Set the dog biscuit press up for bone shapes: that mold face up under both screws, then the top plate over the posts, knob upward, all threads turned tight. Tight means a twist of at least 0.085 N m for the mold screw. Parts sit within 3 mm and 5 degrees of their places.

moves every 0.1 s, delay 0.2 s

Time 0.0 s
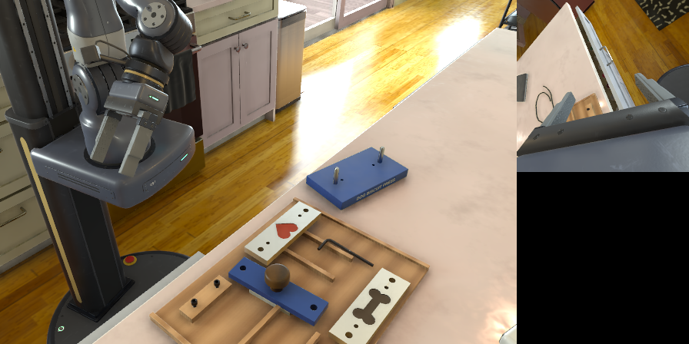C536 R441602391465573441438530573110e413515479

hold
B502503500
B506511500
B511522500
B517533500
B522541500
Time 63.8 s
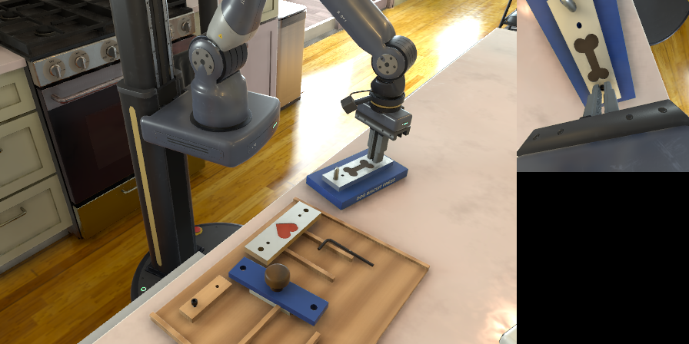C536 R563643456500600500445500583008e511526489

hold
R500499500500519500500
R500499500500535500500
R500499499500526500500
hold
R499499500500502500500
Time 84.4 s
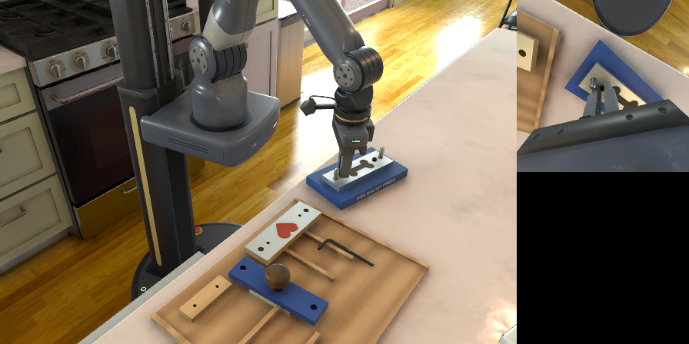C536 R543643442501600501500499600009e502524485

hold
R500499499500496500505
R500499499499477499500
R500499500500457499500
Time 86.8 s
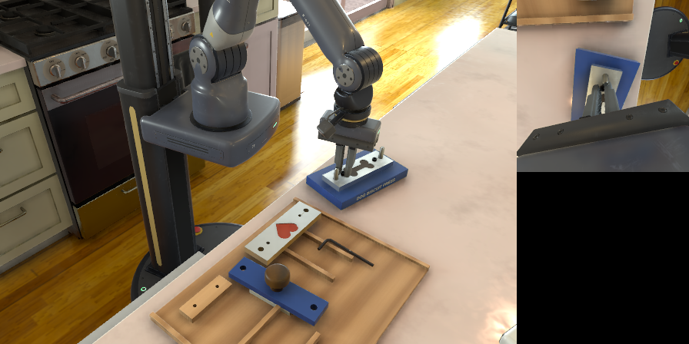C536 R543643442500600501416500554009e502524485

R500499499500556501497
R500499499500548500504
R500499499500509500500
R500500500500468500500
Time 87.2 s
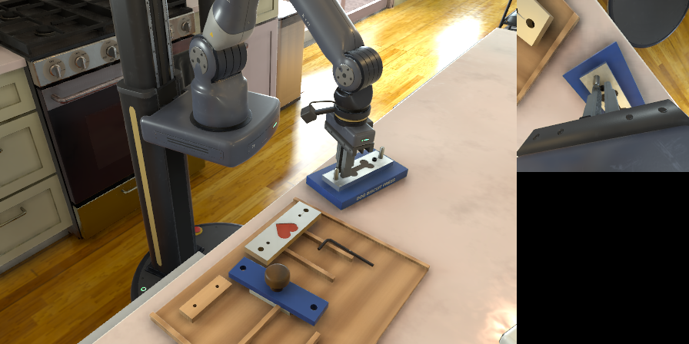C536 R543643442500600501481499598009e502524485

R500500501500449499500
R499500501500446499500
R499499500499445499500
R500500500499452500495
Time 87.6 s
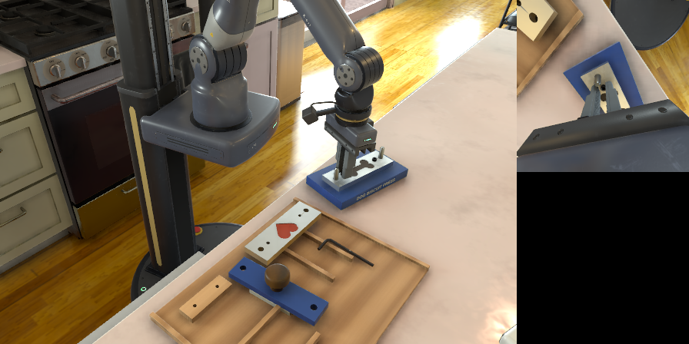C536 R543643442501600501440500580013e502524484

R500500500500491500500
R499500500500532500500
R500499499500552500497
R500499499500556500500
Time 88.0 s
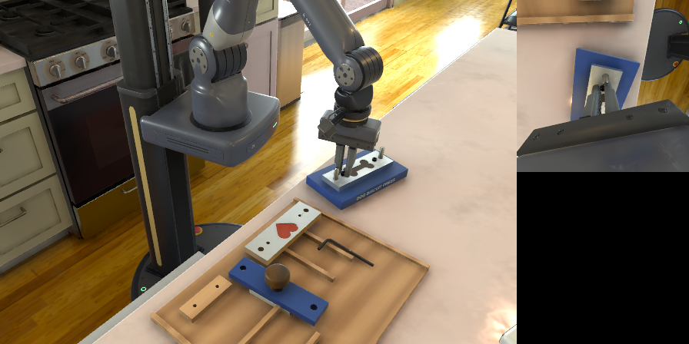C536 R543643442500600501415500553009e502524485

R500499499500556500500
R500499499500547500504
R500499499500510500500
R500500500500468500500
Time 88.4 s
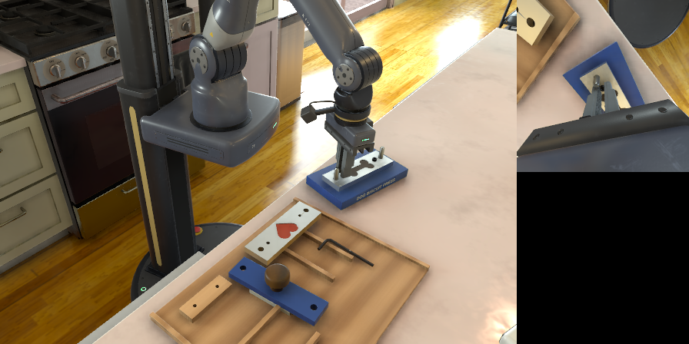C536 R543643442501600500481500598009e502524485

R500500501500449500500
R499500500500445500500
R499500500500446499500
R499500500500453499495
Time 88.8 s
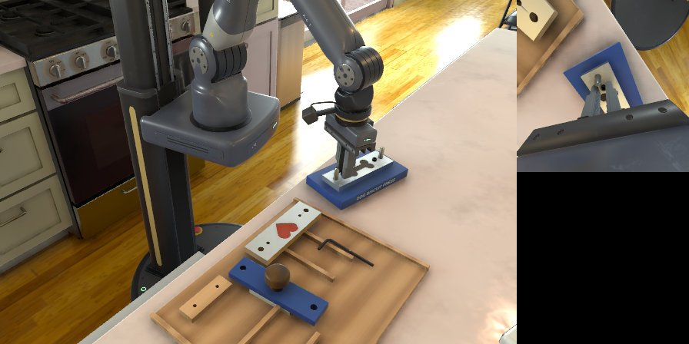C536 R543643442500600500440500580013e502524484

R499499500500492500500
R500499500499533500500
R500499500500551500497
R500499500500555500500
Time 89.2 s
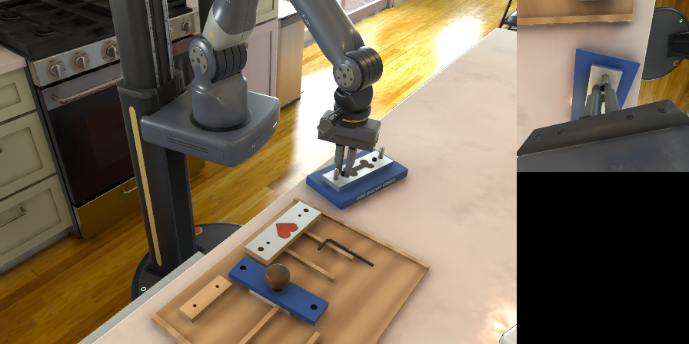C536 R543643442500600501416500554009e502524485

R500499499500555500500
R500499499500547500504
R500499499500508500500
R500499499500467500500
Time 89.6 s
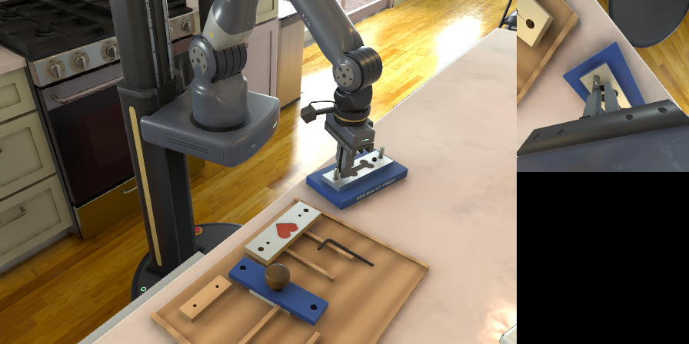C536 R543643442501600500482500598009e502524485

R500500501500449500500
R500500501500445500500
R499500500500445499500
R499500500500453499494
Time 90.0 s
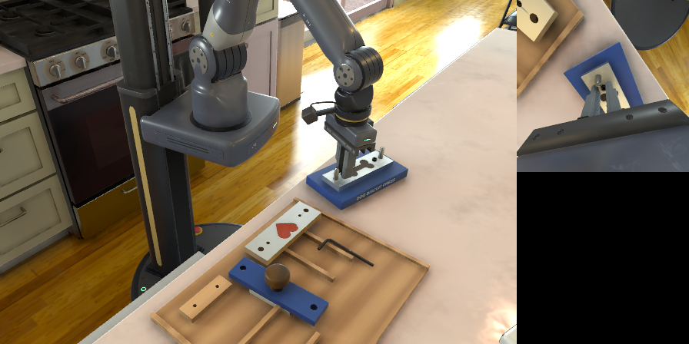C536 R543643442500600500440500580013e502524484

R499499500500492500500
R500499500500532500500
R500499500500550500500
R500499500500555500497
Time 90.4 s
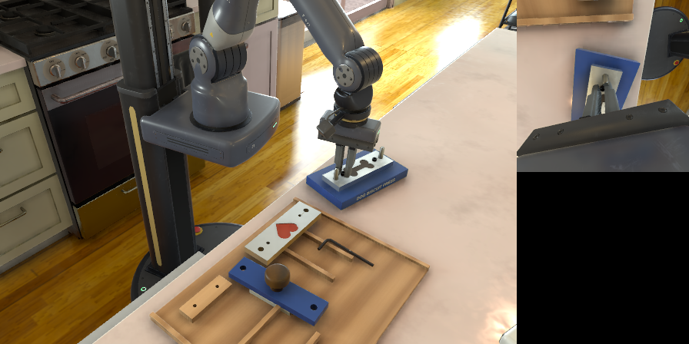C536 R543643442500600501416500554009e502524484

R500499500500556501500
R501499499500548501504
R501499499500509500500
R501499499500467499500
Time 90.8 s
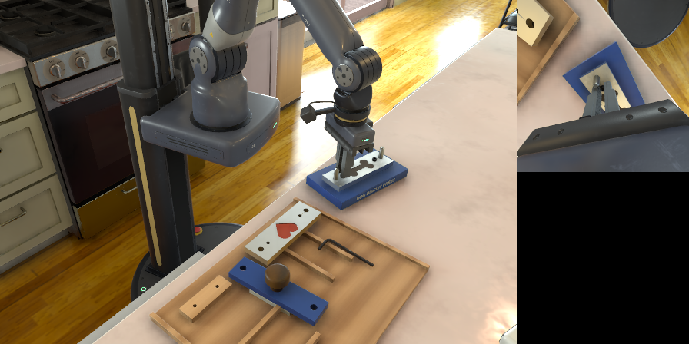C536 R543643442500600501481500598009e502524484

R501499499500448499500
R499500500500446499500
R499500501500445499500
R499500501499453500495
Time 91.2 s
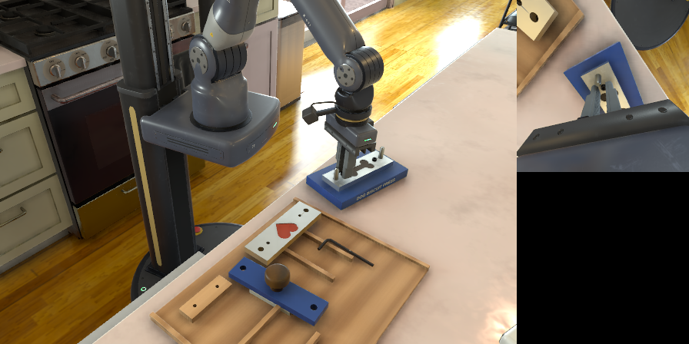C536 R543643441500600501440500580013e502524484

R499500500499492500500
R500500499500533500500
R500500499500552500497
R500500499500555500500
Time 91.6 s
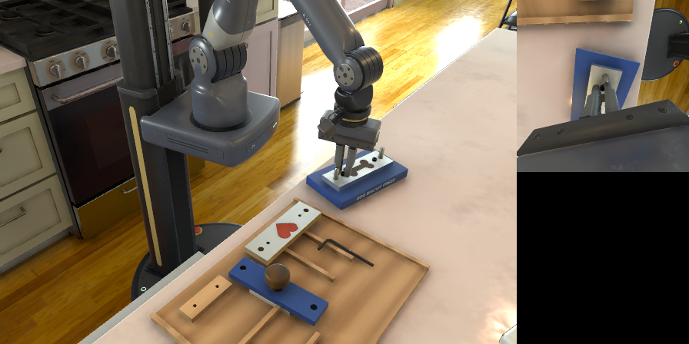C536 R543643442500600500416500554009e502524485

R500500499500556500500
R500499499500552500500
R500499499500533500500
R500499499500512500500
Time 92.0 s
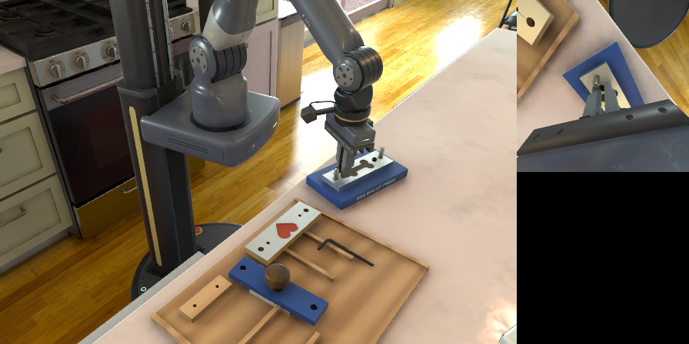C536 R543643442500600501481500598009e502524485

hold
hold
R500500499500477500504
R500500499499454499500
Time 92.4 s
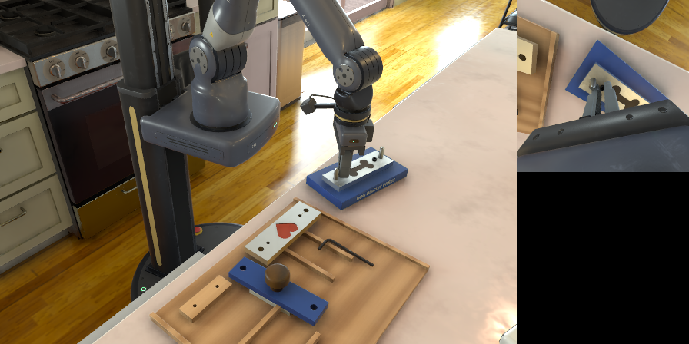C536 R543643442500600501501499600009e502524484

R499500500499446499500
R499499501500445500500
R500499500500445500500
R500500500500453499495
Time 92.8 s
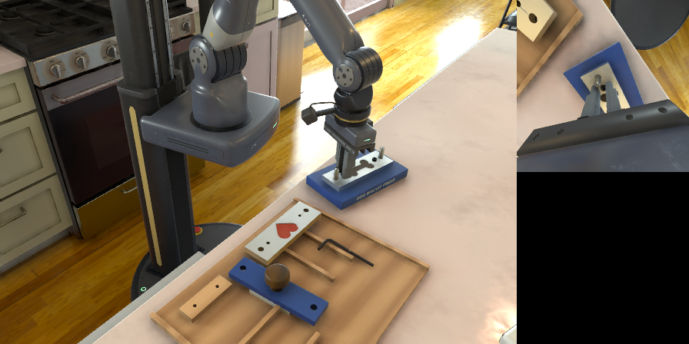C536 R543643442501600500439500580013e502524484

R499500500500492500500
R499500500500533500500
R500499499500551500497
R500499499500556500500
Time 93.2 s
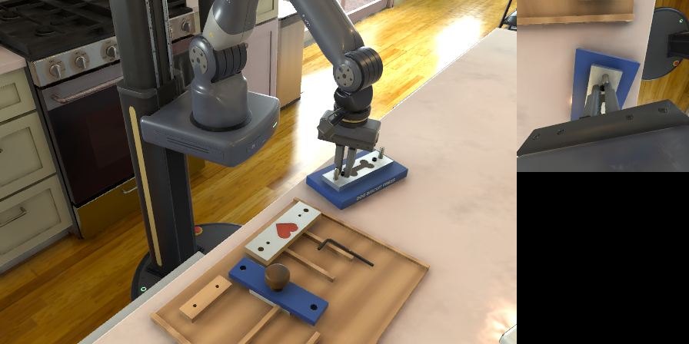C536 R543643442500600501416500554009e502524484

R500499499500556501500
R500499499500548501504
R500499499500509500500
R500500500500468499500
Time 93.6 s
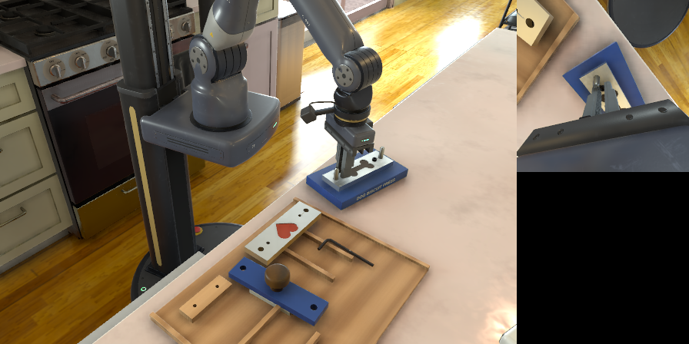C536 R543643442500600501481499598009e502524484

R499500501499450499500
R499500501499446500500
R500499500500444500500
R500499500500452500494
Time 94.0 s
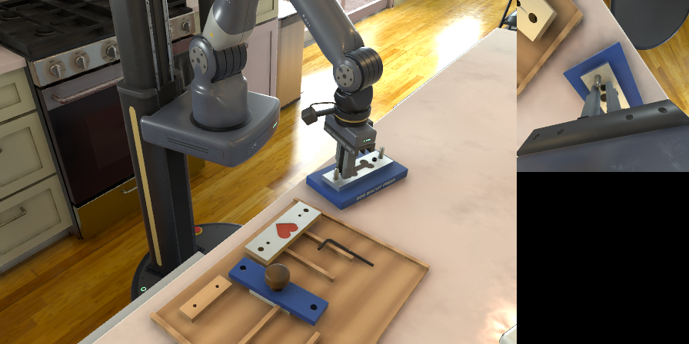C536 R543643442501600500440500580013e502524485

R499500500500492500500
R499500500500533500500
R500500500500552500500
R500500500500556500500
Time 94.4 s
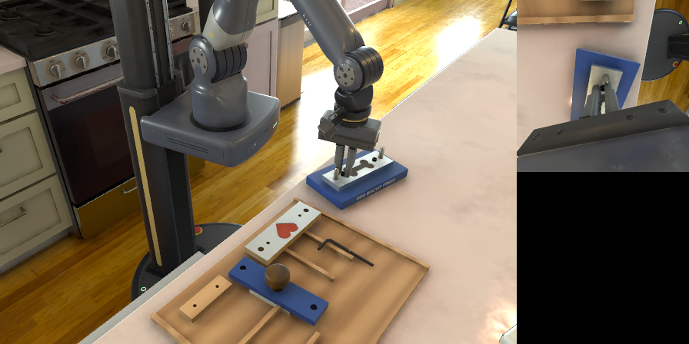C536 R543643442500600500416500553009e502524484

R500500500500556500497
R500500500500548500504
R500500499500509500500
R500500499500468500500
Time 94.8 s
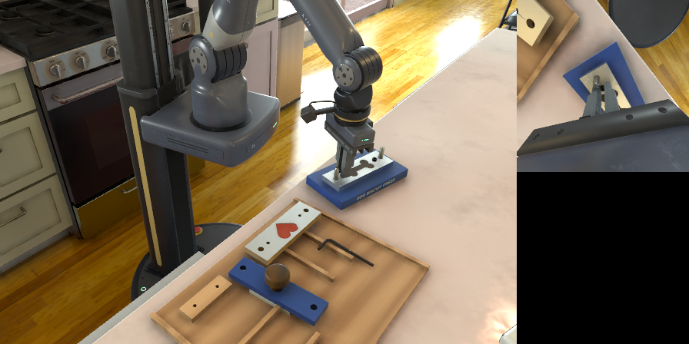C536 R543643442500600500481500598009e502524485

R500500500500449500500
R500500501500445499500
R499500501500445499500
R499499500500453500494
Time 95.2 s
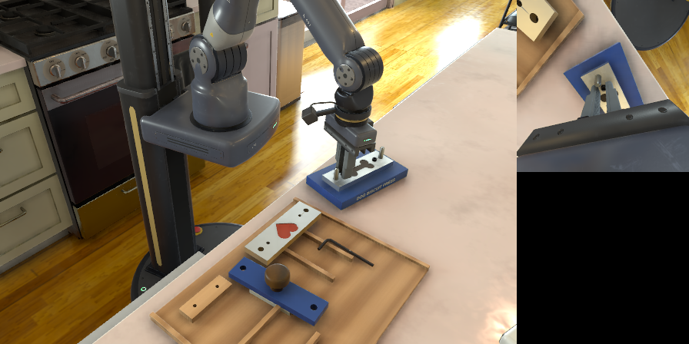C536 R543643442500600500439500580013e502524484

R499499500500491500500
R500500500500533500500
R500500500500552500500
R500500499500554500497
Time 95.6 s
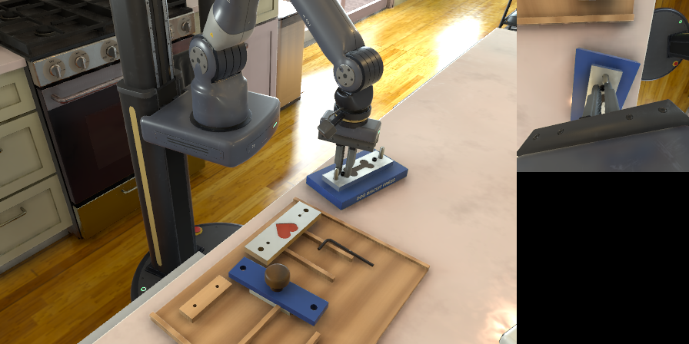C536 R543643442500600501416500554009e502524484

R500500499500554500500
R500499499500547501504
R500499499500508500500
R500500500500468500500
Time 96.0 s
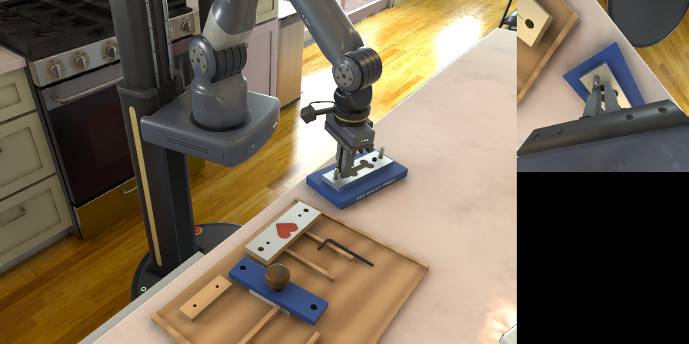C536 R543643442501600500481500598009e502524484

R499500501500449500500
R499500501500445499500
R499500500500445499500
R500500500499452499495
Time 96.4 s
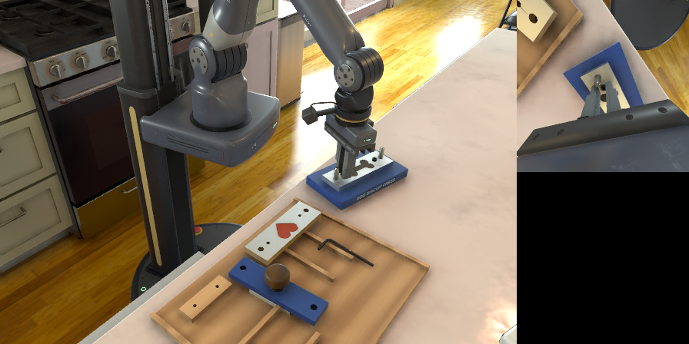C536 R543643442500600501440500580013e502524484

R500499500500491500500
R500499500500532500500
R500499500500551500497
R500499500500555500500
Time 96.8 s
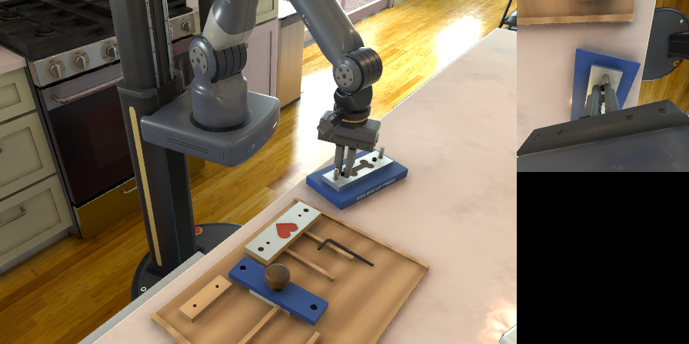C536 R543643442500600501416500554009e502524484

R500499499500556501500
R500499499500547501504
R500499499500508500500
R500499500500467499500
